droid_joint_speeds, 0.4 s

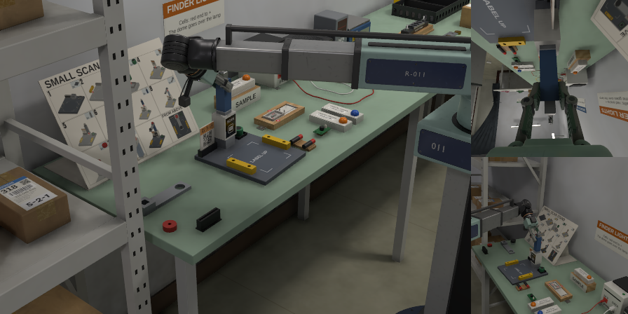R joints 60 90 142 140 -47 -110 -72, 243 -657 200, -77 -5 -64, 6 -100 1, 31. Torso joints 654. Base. Camera 1519 478 926, -66 -57 -49, -64 76 -1

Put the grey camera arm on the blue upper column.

[-0.02, 0.03, 0.004, 0.004, 0.00, -0.03, -0.01, 0.58, 0.000, 0.000, 0.000, 0.000]
